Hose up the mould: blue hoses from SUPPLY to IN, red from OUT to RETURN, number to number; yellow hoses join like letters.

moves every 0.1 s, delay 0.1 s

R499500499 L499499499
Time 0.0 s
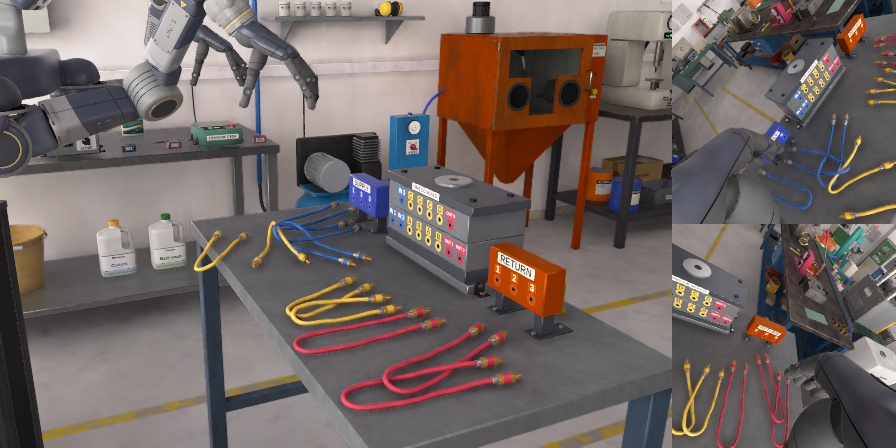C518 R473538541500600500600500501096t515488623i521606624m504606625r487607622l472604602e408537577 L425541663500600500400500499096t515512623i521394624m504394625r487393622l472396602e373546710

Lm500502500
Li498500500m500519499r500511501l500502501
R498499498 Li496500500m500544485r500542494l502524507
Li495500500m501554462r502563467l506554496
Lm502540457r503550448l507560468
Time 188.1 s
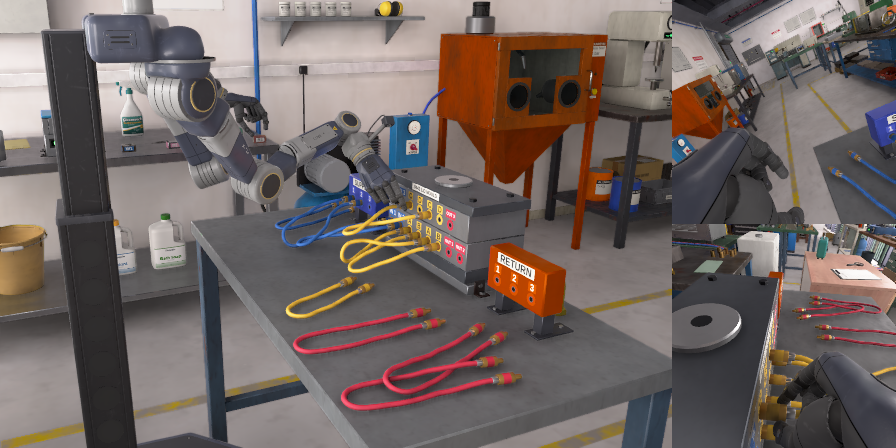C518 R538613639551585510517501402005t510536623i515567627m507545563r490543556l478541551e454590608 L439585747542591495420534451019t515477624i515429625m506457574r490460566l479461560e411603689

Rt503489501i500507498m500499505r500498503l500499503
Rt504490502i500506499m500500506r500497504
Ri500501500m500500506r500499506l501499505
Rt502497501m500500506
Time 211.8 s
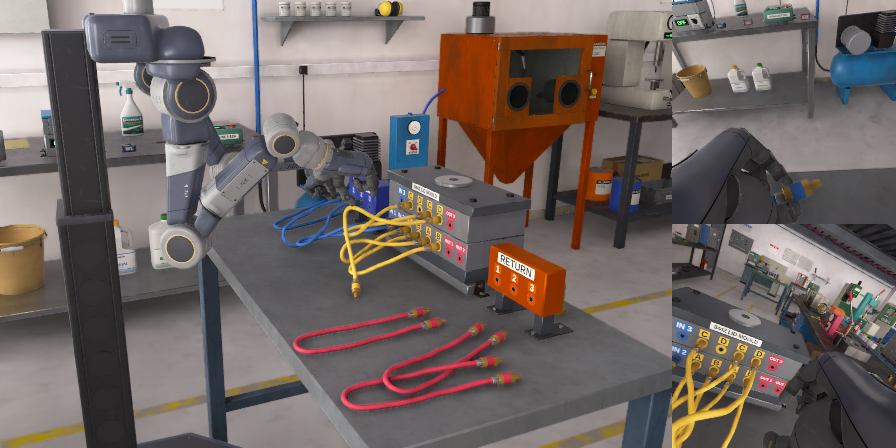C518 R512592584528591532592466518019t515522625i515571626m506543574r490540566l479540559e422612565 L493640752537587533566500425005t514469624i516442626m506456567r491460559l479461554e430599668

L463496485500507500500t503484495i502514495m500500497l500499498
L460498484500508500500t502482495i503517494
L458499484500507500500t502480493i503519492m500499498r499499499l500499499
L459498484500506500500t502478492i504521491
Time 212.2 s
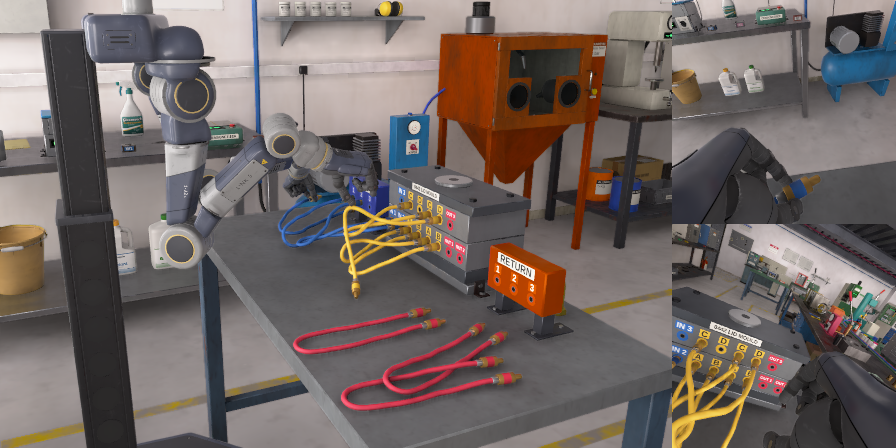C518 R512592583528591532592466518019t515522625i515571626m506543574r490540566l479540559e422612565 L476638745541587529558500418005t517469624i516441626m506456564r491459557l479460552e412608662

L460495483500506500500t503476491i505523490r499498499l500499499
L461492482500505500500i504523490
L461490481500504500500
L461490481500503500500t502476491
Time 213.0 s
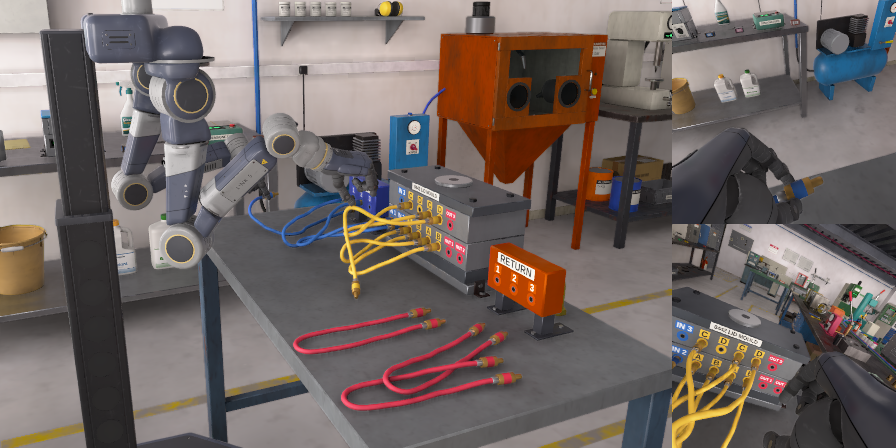C518 R512592584528591532592465518019t515522625i515571626m506543574r490540566l479540559e423612565 L443632730545586523546500411005t516468624i519442626m506455563r490457556l478458551e367609659

L492498496t503482494i500518493
Lt502489497i498511496m500500499r500499499
Lt502489497
hold
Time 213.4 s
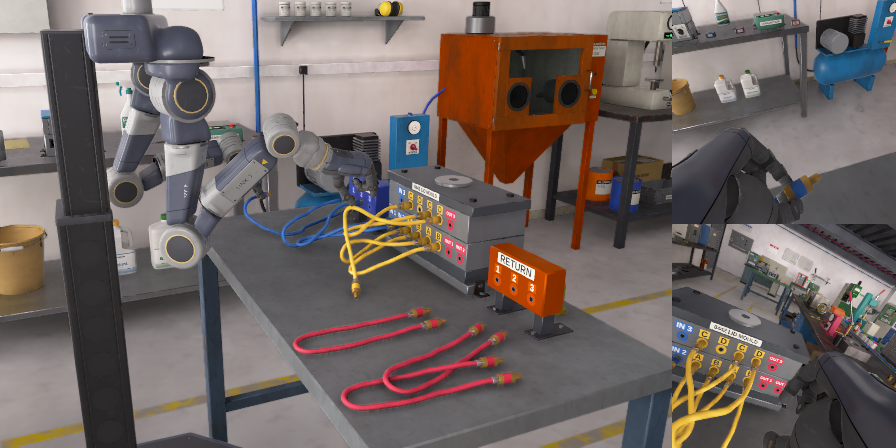C518 R512592584528591532592466518019t515522625i515571626m506543574r490540566l479540559e423612565 L441631728545587523546500411006t518469624i516441626m506455563r490457556l478458551e361607659

Li502510497
hold
L499499500
L499499501e499500503 B500499500
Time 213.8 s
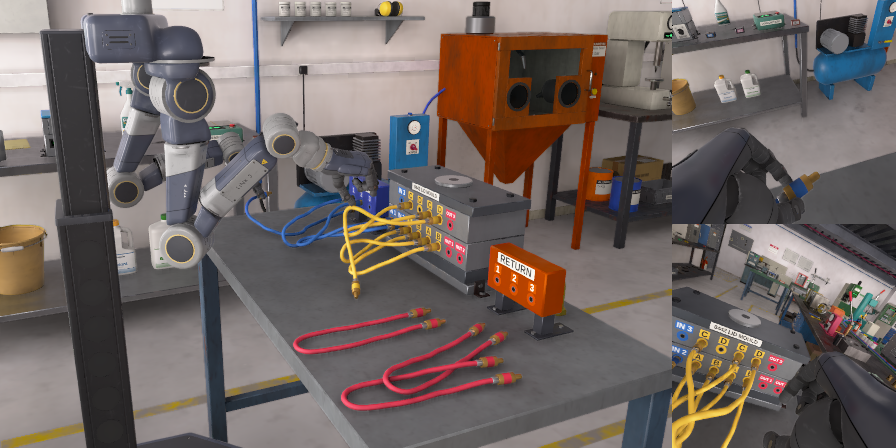C518 R512592584528591532592466518019t515522625i515571626m506543574r490540566l479540559e423612565 L441631728545587523546500411006t518469624i516441626m506455562r490457555l478458551e362607659

L498499502 B500497501
L498499502 B500496501
L499499502t499489497i501511496 B500496501
L499499503500501500500 B500495501
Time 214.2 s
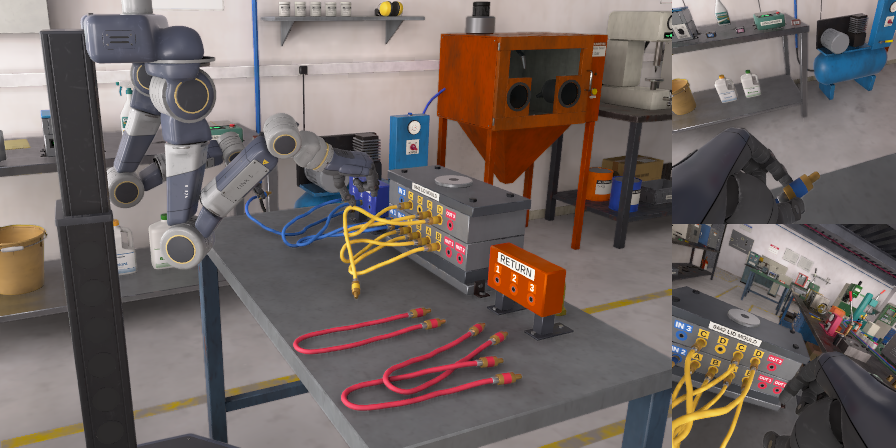C518 R513592583528591532592466518019t515522625i515571626m506543574r490540566l479540559e423612565 L441631728544587523546500411006t518469624i516441626m506455562r490457555l478458551e362607658

L498500505 B500494501
L497500505 B500493501
L498499506 B501492502
L498498507 B501491502
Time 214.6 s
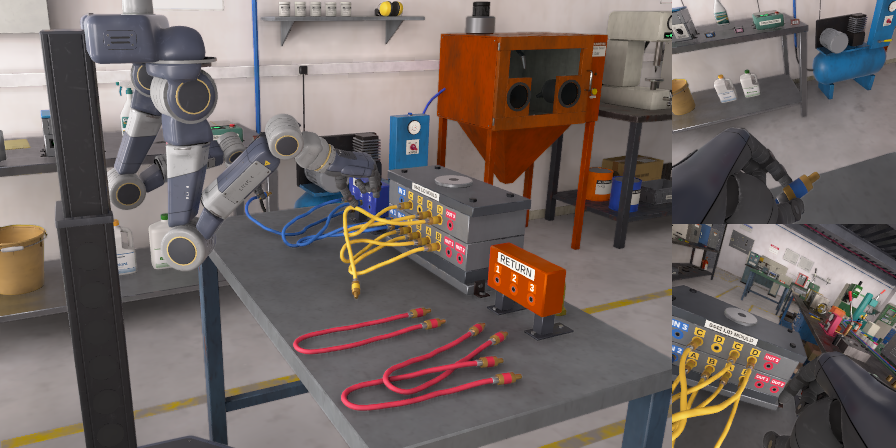C518 R514592581528591532592466519019t515522625i515571626m506543574r490540566l479540559e424612562 L441631728544587523546500411006t518469625i516441626m506455562r490457555l478458551e363607655

L497499507500501500500 B500491502
L497500507 B500490503
L496499509t498488496 B500489503
L497499510 B500488503
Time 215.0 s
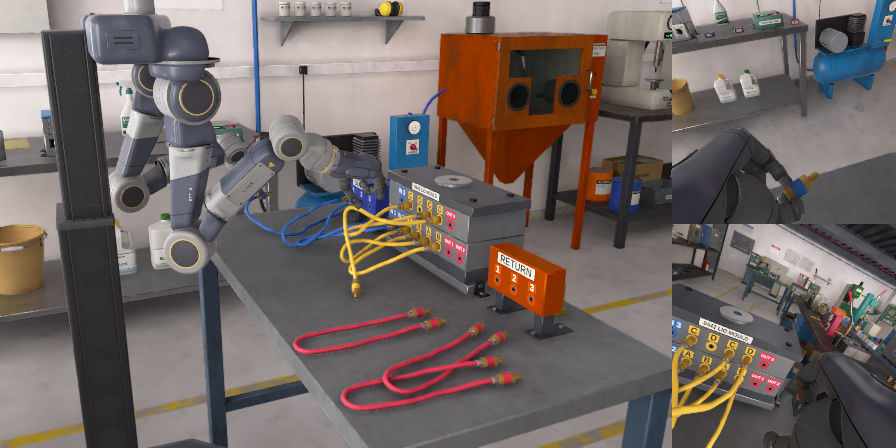C518 R516592578527591532592465519019t515522625i515571626m506543574r490540566l479540559e426612559 L441631729545587523546500411006t518469624i516441626m506455562r490457555l478458551e366608651

L498499509500501500500 B500488503
L497499510 B500487503
L497499511 B500487503
L497499511501501500500 B501486503
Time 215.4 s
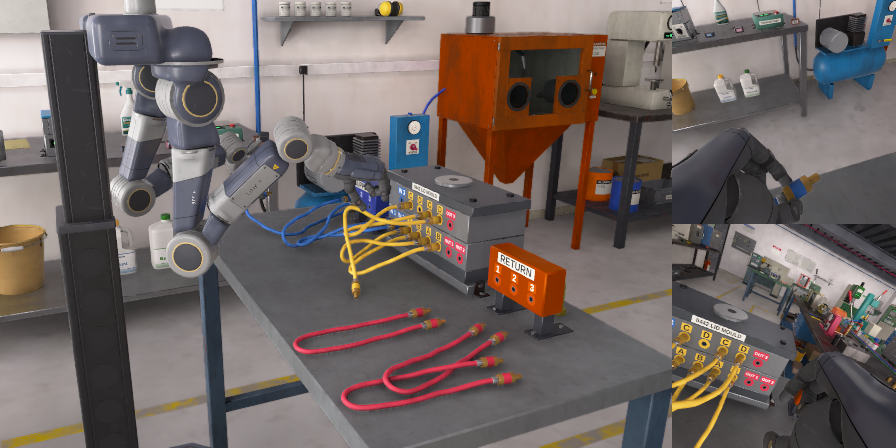C518 R518592574527591532592466520019t515522625i515571626m506543574r490540566l479540559e429612554 L441631729544587522546500411006t517469624i516441626m506455562r490457555l478458551e371609645

L496499512 B501486503
L497500512 B500485504
L497499512500501500500 B500485504
L496499513 B500484504
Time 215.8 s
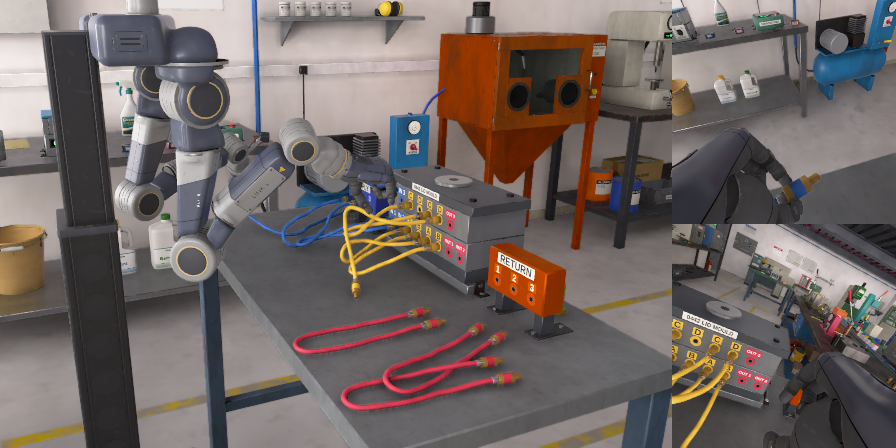C518 R521592569527591533591466521019t515522625i515571626m506543574r490540566l479540559e432612549 L441631729544587523545500411006t517469624i516441626m506455562r490457555l478458551e377610638

L496499513 B501484503
L496499513500501500500 B501483504
L497499513 B500483504
L497499514 B500483504
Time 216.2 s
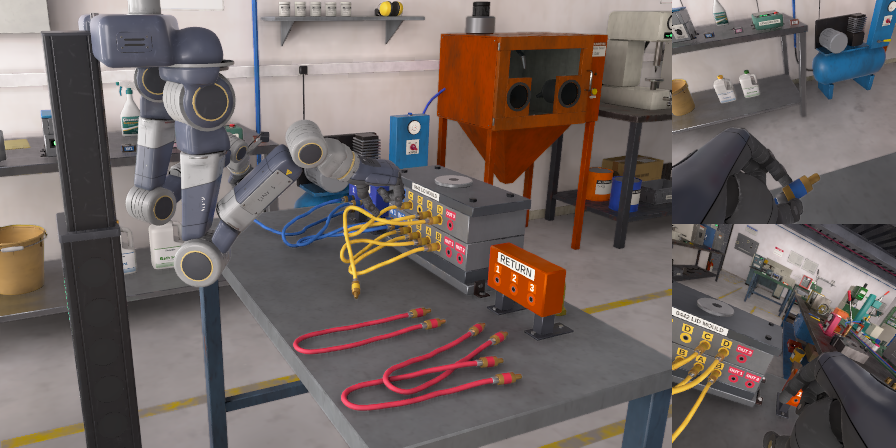C518 R524592564526591533591466522019t515522625i515571626m506543574r490540566l479540559e435612542 L441631729544587522545500411006t517469624i516441626m506455562r490457555l478458551e387611632

L496499514501501500500 B500484504
L495499514 B500484504
L496499514500501500500 B500483504
L496500514 B501483504
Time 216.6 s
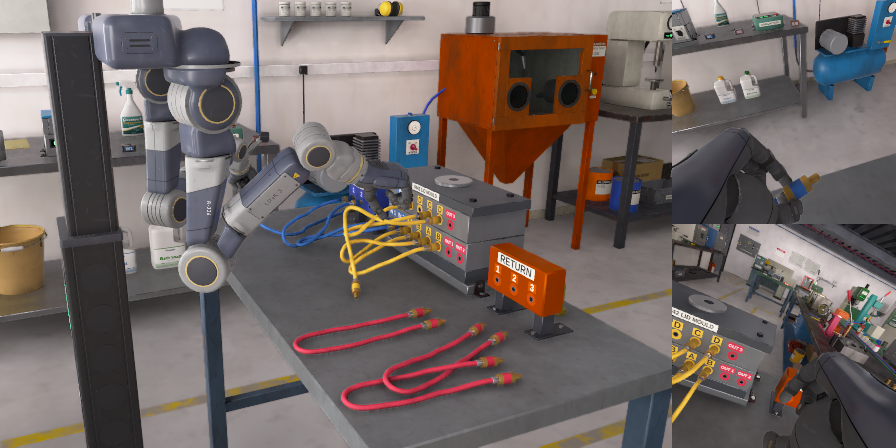C518 R527592559526591533591465523019t515522625i515571626m506543574r490540566l479540559e439612536 L441631729544587523545500411006t517469624i516441626m506455562r490457555l478458551e397612626

L497499513500501500500 B501483504
L497499513 B501483504
L497499513 B500484504
L496499513500501500500e520498507 B500484503
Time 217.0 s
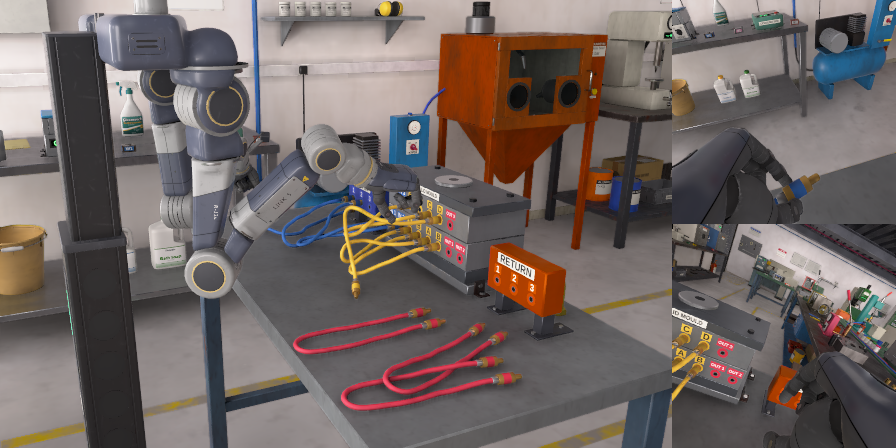C518 R531592553525591534591466525019t515522625i515571626m506543574r490540566l479540559e443612530 L441631729544587522545500411006t517469624i516441626m506455562r490457555l478458551e409611622

L496499513e520497508 B500484503
L497499512501501500500e517497509 B500485504
L497499512501501500500e514496509 B500485504
L497499512 B501485503
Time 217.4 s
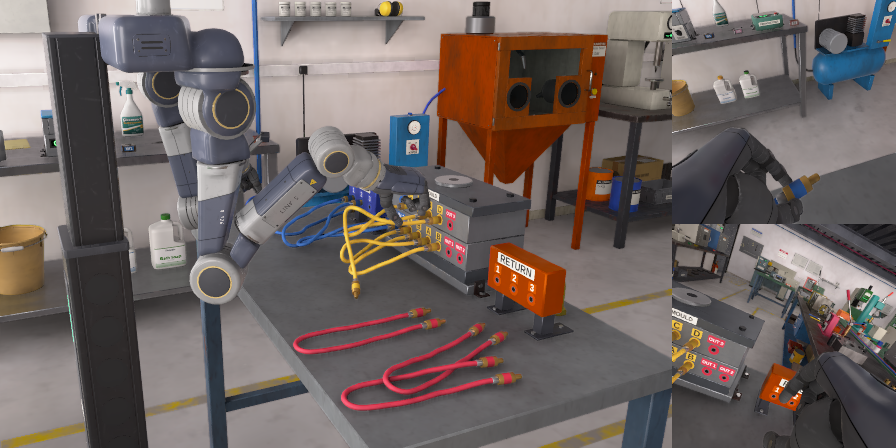C518 R534592549525591534590466526019t515522625i515571626m506543574r490540566l479540559e446612524 L441631729544587523545500411006t517469624i516441626m506455562r490457555l478458551e420610619

L497499511 B501486503
L497499511500501500500 B500487503
L497499511 B500487503
L497499510 B500488503
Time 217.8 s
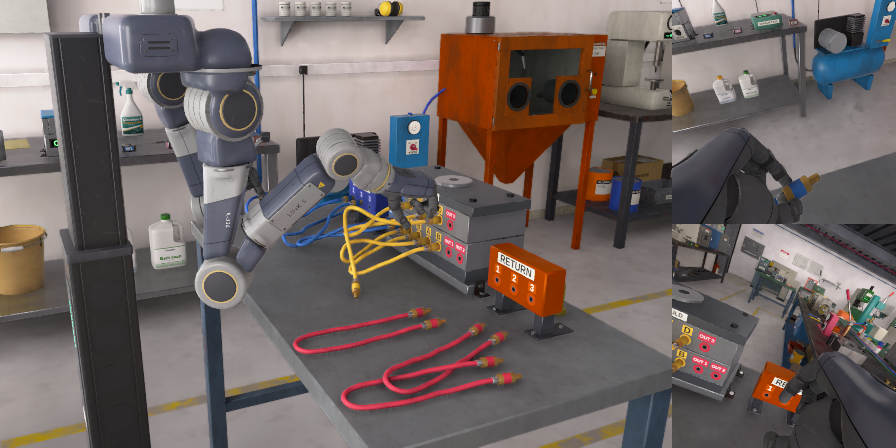C518 R537592544525591534590466526019t515522625i515571626m506543574r490540566l479540559e449612519 L441631729545587522545500411006t517469624i516441626m506455562r490457555l478458551e427608618

L497499508 B500489503
L497499508500501500500 B500489503
L497500508 B501490503
L498499508 B501491502
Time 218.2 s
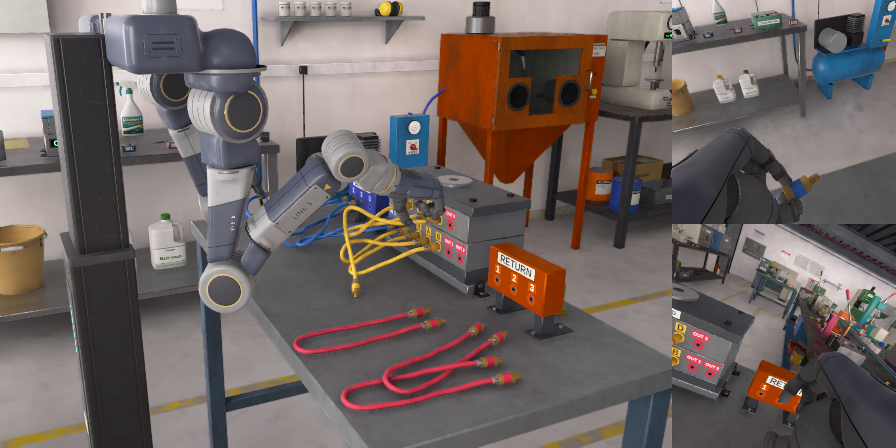C518 R540592541524591535590465527019t515522625i515571626m506543574r490540566l479540559e452612514 L441631729545587522545500411006t517469624i516441626m506455562r490457555l478458551e432607618

L498499507 B500491502
L498499506 B500492502
L498499504 B500493502
L498499504501501500500 B500494501
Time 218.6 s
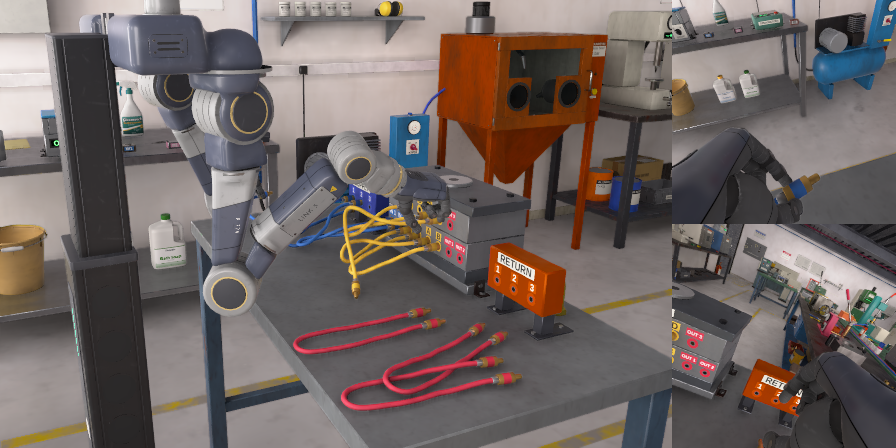C518 R542592538524591535590466528019t515522625i515571626m506543574r490540566l479540559e454612511 L441631730544587522545500411006t517469624i516441626m506455562r490457555l478458551e435605618

L498499504t498489497i502512496 B500495501
L499499503 B500496501
L499499502 B500497501
B500498500
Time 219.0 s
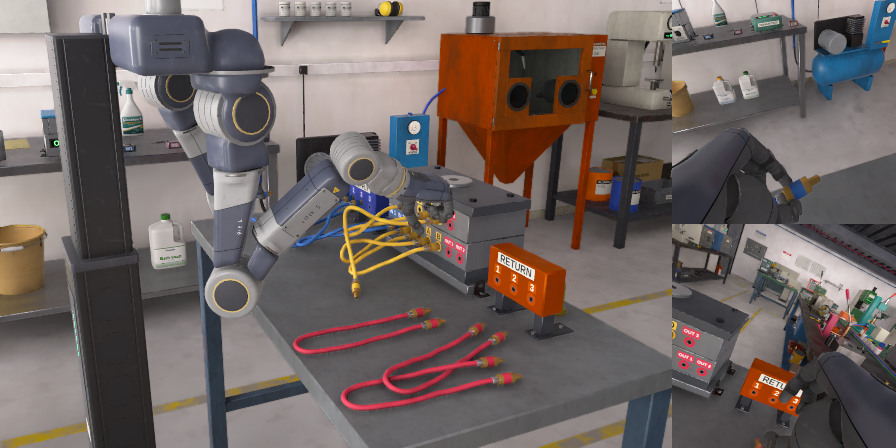C518 R543592537524591535590466528019t515522625i515571626m506543574r490540566l479540559e455612509 L441631730544587523545500411006t515469624i516441626m506455562r490457555l478458551e437605618

L499499500 B500498500
L499500500
hold
Lt501488497i502511496
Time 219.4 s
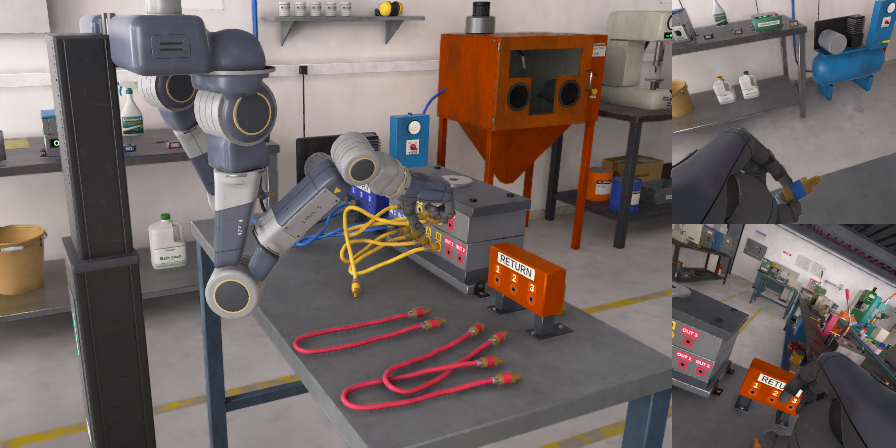C518 R543592536524591535590466528019t515522625i515571626m506543574r490540566l479540559e456612508 L441631729544587523545501411006t515469624i516441626m506455562r490457555l478458551e437605618

hold
hold
hold
L498491498
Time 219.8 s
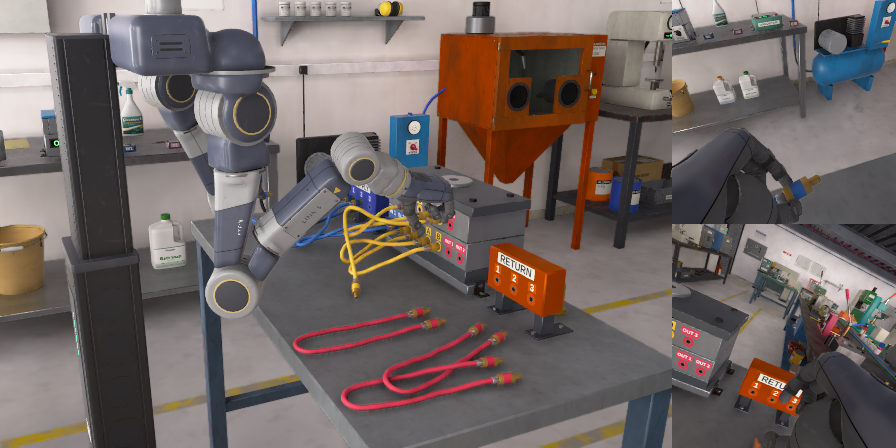C518 R543592537524591535590466528019t515522625i515571626m506543574r490540566l479540559e456612508 L441631730544587523545500411006t515469624i516441625m506455562r490457555l478458551e437605618

L497482497
L496469495
L494459493500501500500
L493453492500501499500t501487496i502512496
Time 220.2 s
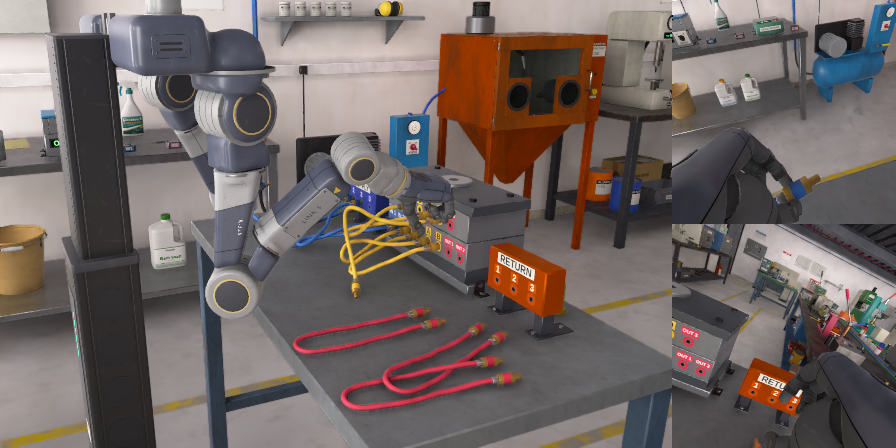C518 R543592537524591535590466528019t515522625i515571626m506543574r490540566l479540559e456612508 L440621728545587523545501411006t516469624i516441625m506455562r490457555l478458551e438604619

L493451492502501497500t501488497i502511497
L492451491512501494500t501486496i502513496
L492452490522501491500t501483495i502516495
L492452489528502489500t502481494i503518493
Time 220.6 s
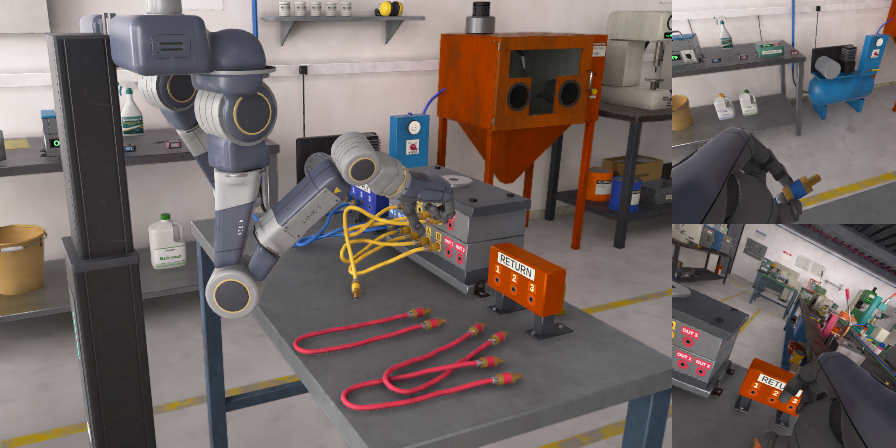C518 R543592537524591535590466528019t515522625i515571626m506543574r490540566l479540559e456612508 L437600725550580533544509411006t516469624i516441626m506455562r490457555l478458551e440602622

L491452488530503489500t502479493i504520492
L491452490521503491500t502477491i504523490
L492452492510502493500t503476490i502523489
L494453494505502495500t504476491
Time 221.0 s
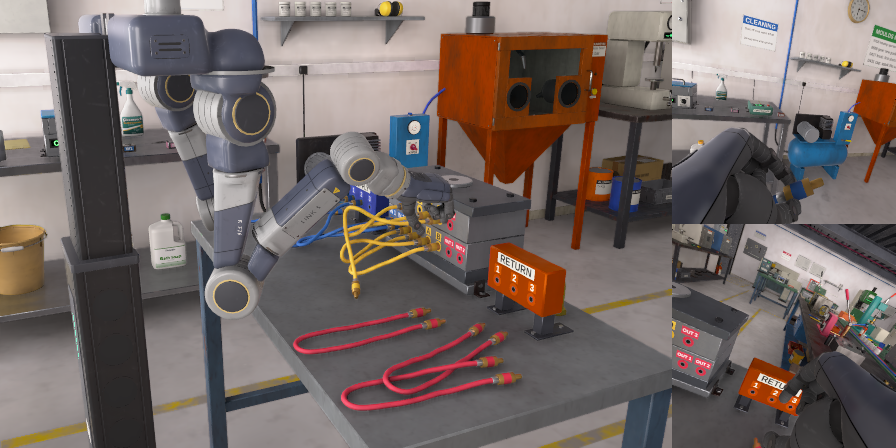C518 R543592536524591535590465528019t515522625i515571626m506543574r490540566l479540559e456612508 L434578722562556555544533417005t514468624i518442626m506455562r490457555l478458551e432608613

L494457494503502496500
L494463494
L494467494501501500500e515483528
L494470494
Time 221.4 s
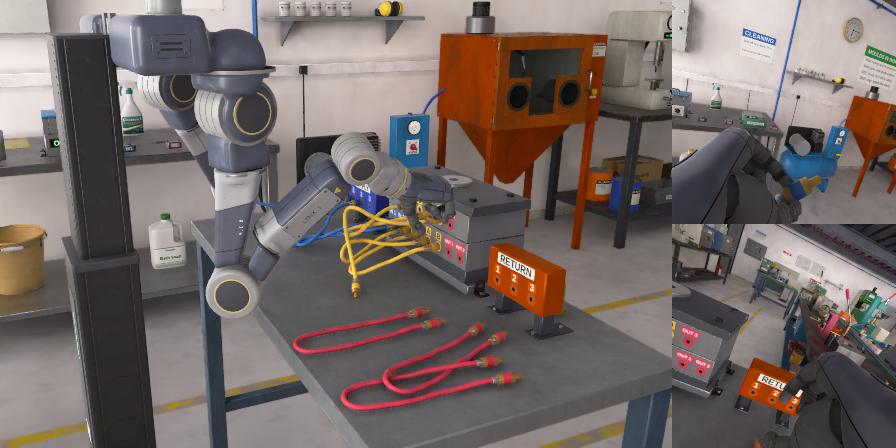C518 R543592537524591535590466528019t515522625i515571626m506543574r490540566l479540559e456612508 L432560719565551556544535417005t515469624i516442625m506455562r490457555l478458551e438602625

L495472495
L496473496
L496472495
L496472495t505475491i504522491
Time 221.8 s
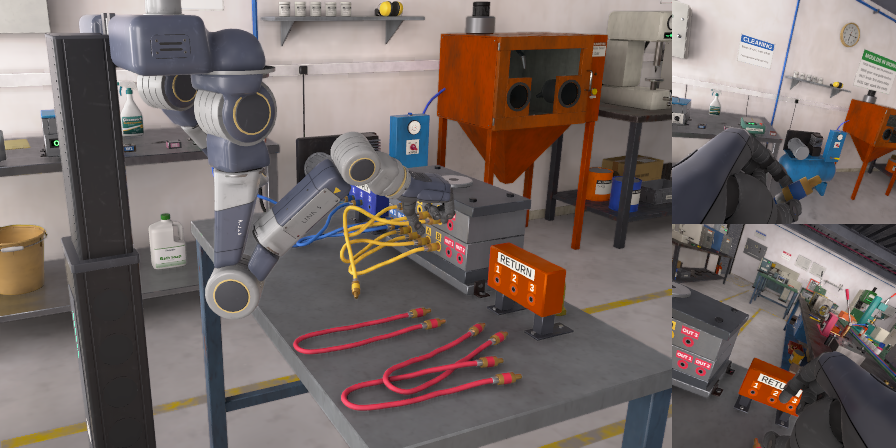C518 R543592537524591535590465528019t515522625i515571626m506543574r490540566l479540559e456612508 L430547718565551556543535417005t515469624i516442625m506455562r490457555l478458551e443594636

L496472495500501501500
L496473495
L496476495
L497482496
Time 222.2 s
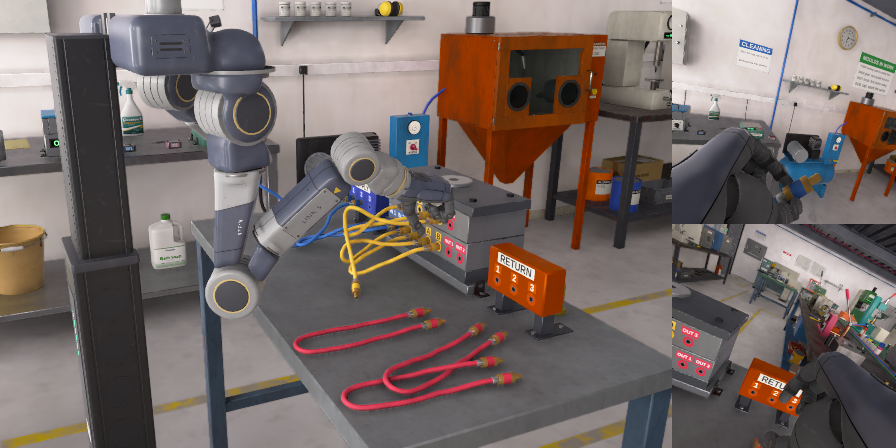C518 R543592537524591535590465528019t515522625i515571626m506543574r490540566l479540559e456612508 L429536716565552555542535417005t517468624i516442626m506455562r490457555l478458551e444585647

L498487497
hold
hold
L499499499
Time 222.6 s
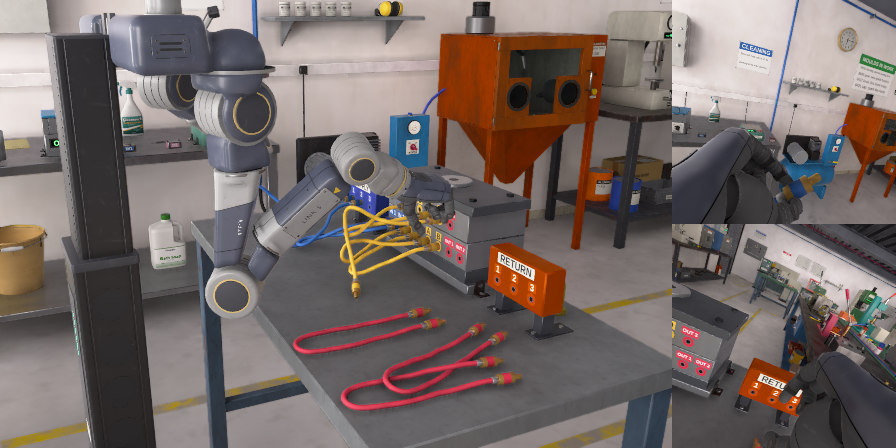C518 R543592537524591535590466528019t515522625i515571626m506543574r490540566l479540559e456612508 L428531715565552555542535417005t517468624i516441626m506455562r490457555l478458551e444580652

hold
hold
hold
hold
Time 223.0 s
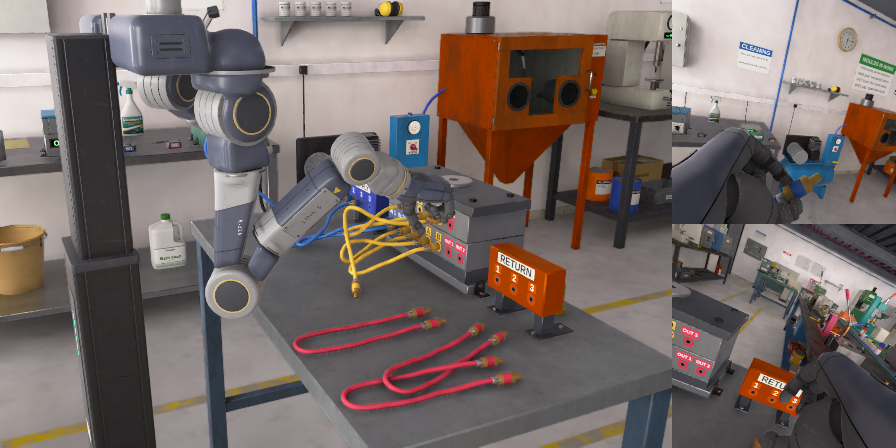C518 R543592537524591535590466528019t515522625i515571626m506543574r490540566l479540559e456612508 L428531715565552555542535417005t517468624i516441626m506455562r490457555l478458551e444580652

L504506496499500501500
L509514493498499501500
L515524490496499502500
L521533487495499503500
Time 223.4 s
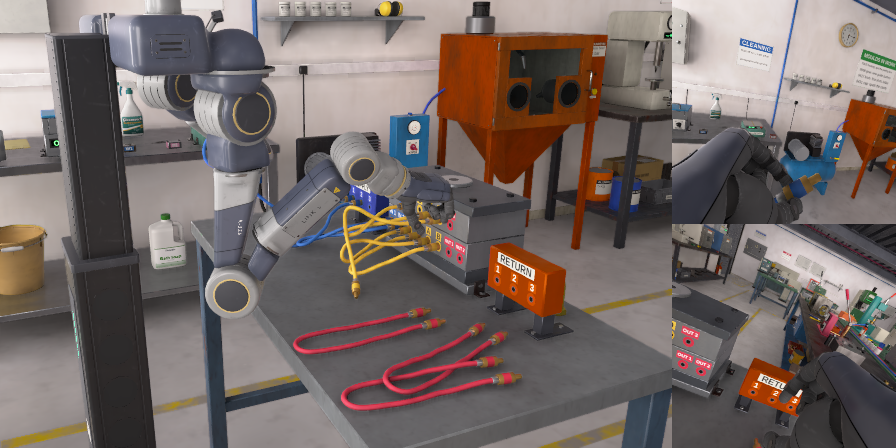C518 R543592537524591535590466528019t515522625i515571626m506543574r490540566l479540559e456612508 L431536714564554554542534416005t517468624i516441626m506455562r490457555l478458551e445583649

L525539485494499503500
L526541484493499503500
L526541484494499503500t502483494i502517493
L527540484494499503500t502489497i501510496
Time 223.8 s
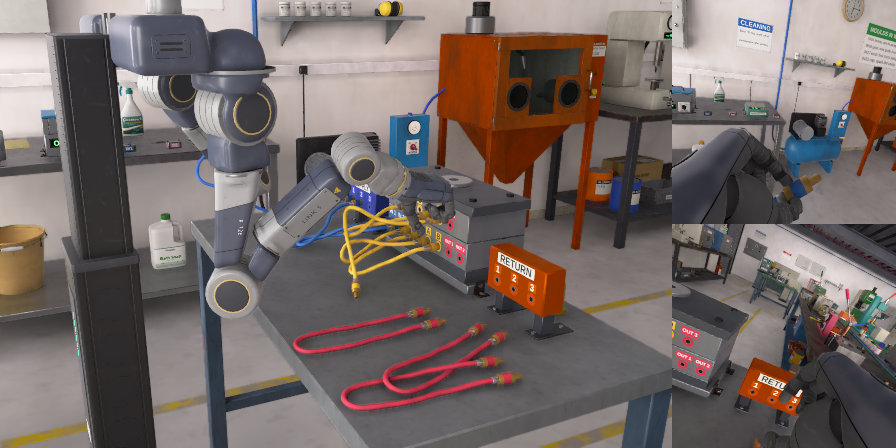C518 R543592537524591535590466528019t515522625i515571626m506543574r490540566l479540559e456612508 L443554708561562550542528414005t517468624i516441626m506455562r490457555l478458551e445596631

L530537482493499503500
L533534481493499503500
L536531480493499504500
L537529479493500504500
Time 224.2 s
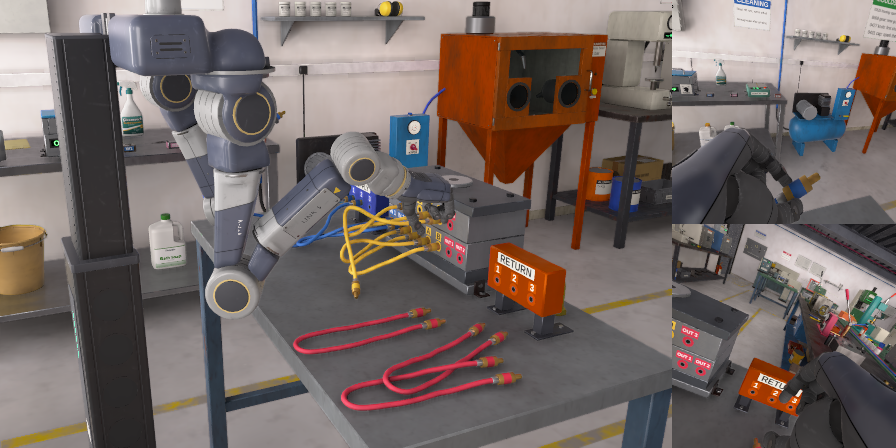C518 R543592536524591535590466528019t515522625i515571626m506543574r490540566l479540559e456612508 L457571700557569544543521412006t517469624i516441625m506455562r490457555l478458551e437606611

L538529479494500503500t502486496i502513496
L538529479494500503500t501487496i502512496
L538528479493500504500t501488497i502510497
L537529480493500504500
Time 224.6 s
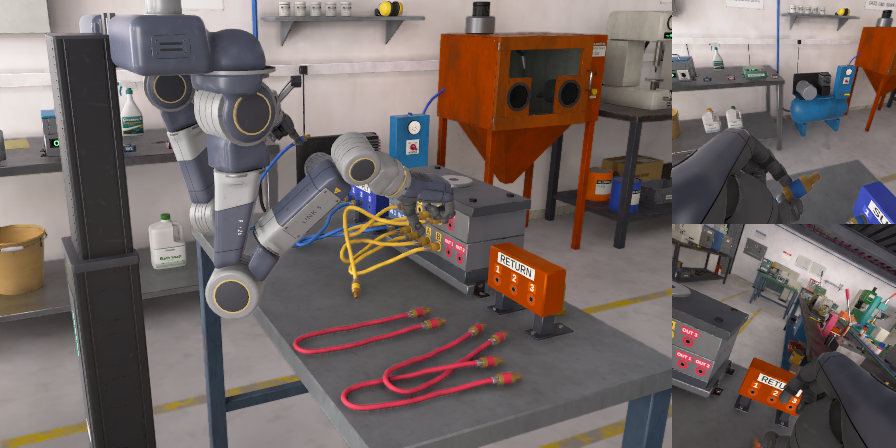C518 R543592536524591535590466528019t515522625i515571626m506543574r490540566l479540559e456612508 L474585690553576537542515410006t517469624i516441625m506455562r490457555l478458551e431609603

L537531484493500503500
L535534488493500503500t501487496i501512496
L533538494493500503500t501489496i501511496
L531542500493500504500
